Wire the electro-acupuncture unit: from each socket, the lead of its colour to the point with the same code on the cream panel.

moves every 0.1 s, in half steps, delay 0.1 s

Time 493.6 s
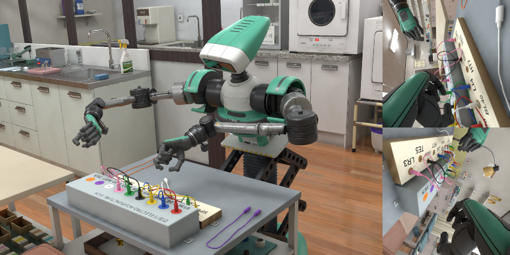C516 R392624635441543432575500434012t517527607i518566607m506543574r490540566l478539559e436608758 L470638605471564429595510471008t517470607i518436608m506457573r490460564l478461556e582603590

L493468560553488484500m500500501r500500502l501500502
L494480563552488486500l500500502
L494488565552486486500
L492500564553486488500l500500501
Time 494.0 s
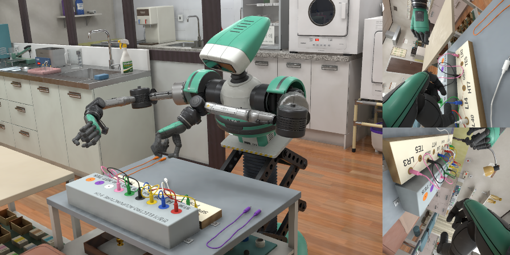C516 R392623635440543432575500434012t517527607i518566607m506543574r490540566l478539559e436608758 L470633620485589457598508483008t517470607i518436608m506457574r490460566l479461559e574597591

L493510562554486491500
L492522558553486493500
L494530554553484494500e492532503
L494540550552484496500e501538503
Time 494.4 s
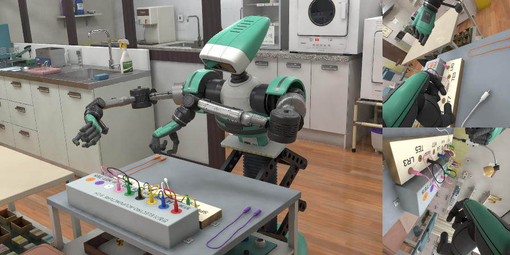C516 R392623635440543432575500434012t517527607i518566607m506543574r490540566l478539559e436608758 L468636634495600494600504496008t517470607i518436608m506457574r490460566l478461559e568601593

L495548541553484499500
L498558534552484501500
L500566526551484503500
L499568517545486502500
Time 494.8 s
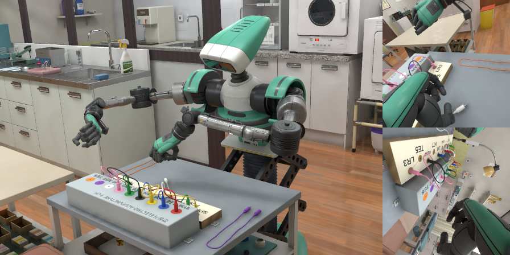C516 R392623635440543432575500434012t517527607i518566607m506543574r490540566l478539559e436608758 L467647644495595532600502509008t517470607i518436608m506457574r490460566l478461559e570612594

L500566509536488503500
L502550505523492501500
L503530503513496501500
L499512502
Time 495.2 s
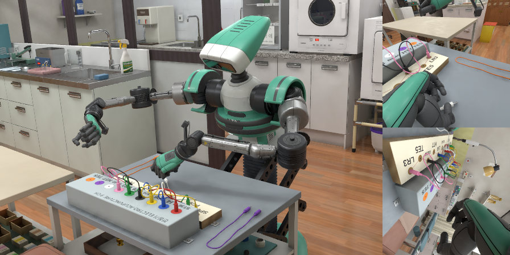C516 R392623635440543432575500434012t517527607i518566607m506543574r490540566l478539559e436608758 L467658647491585553599500517008t517470607i518436608m506457574r490460566l478461559e576624595

L500504500
hold
hold
L500508500499498502500
L500518500497494501500
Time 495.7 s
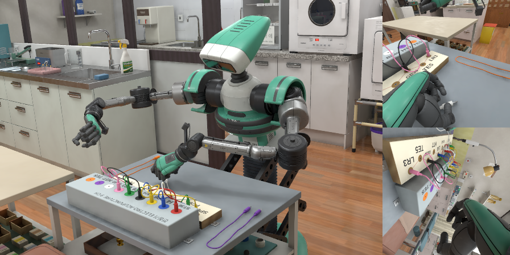C516 R392623635440543432575500434012t517527607i518566607m506543574r490540566l478539559e436608758 L467659647491584553598500517008t517470607i518436608m506457574r490460566l478461559e576625596

L500528500498492499500e502506501
L500532500500492500500e502508501
L500528500
L500520500
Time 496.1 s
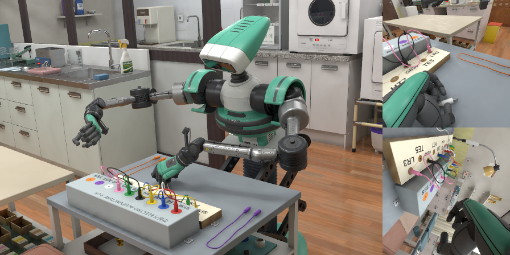C516 R392624635440543432575500434012t517527607i518566607m506543574r490540566l478539559e436608758 L467665647488584552598500522008t517470607i518436608m506457574r490460566l478461559e577626596

L500514500
L502510501
hold
hold
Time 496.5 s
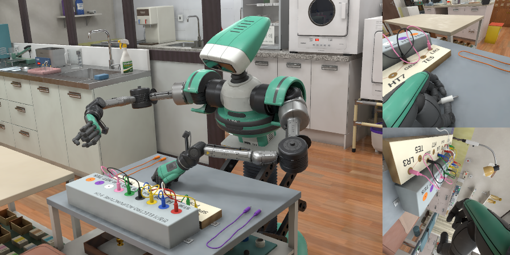C516 R392623635440542432575500434012t517527607i518566607m506543574r490540566l478539559e436608758 L467667647487584552597501523008t518469606i518436608m506457574r490460566l478461559e577628597

hold
Lt499501500
Lt499498500i500502500
Lt499496500i500505500
hold
